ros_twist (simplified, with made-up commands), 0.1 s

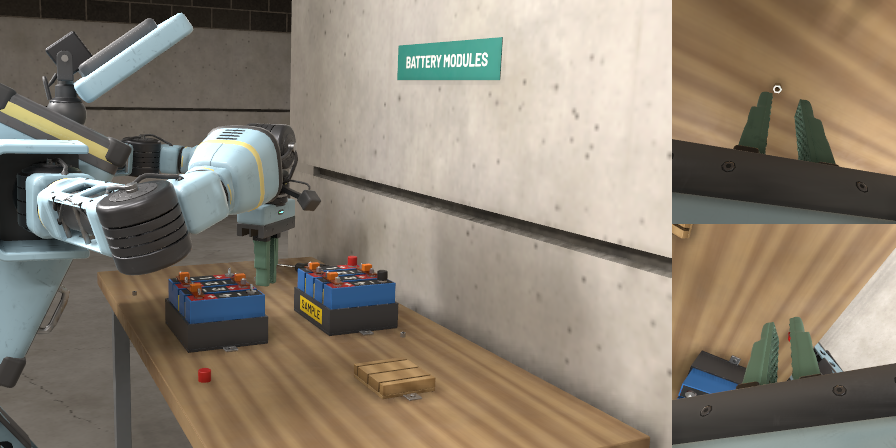R 370 -385 197, 0 0 -100, -73 -68 0, 13. L 616 329 80, -1 -1 -100, 25 -97 1, 23. Base. Camera -38 -1511 495, 42 89 -17, 91 -42 3

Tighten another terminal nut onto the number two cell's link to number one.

right_twist: {linear: {x: 0.000, y: 0.000, z: 0.000}, angular: {x: 0.00, y: 0.00, z: 0.00}}
right_gripper: {position: 0.013}
left_twist: {linear: {x: 0.015, y: 0.041, z: -0.038}, angular: {x: -0.01, y: 0.03, z: 0.08}}
left_gripper: {position: 0.023}
cmd_vel: {linear: {x: 0.000, y: 0.000}, angular: {z: 0.00}}
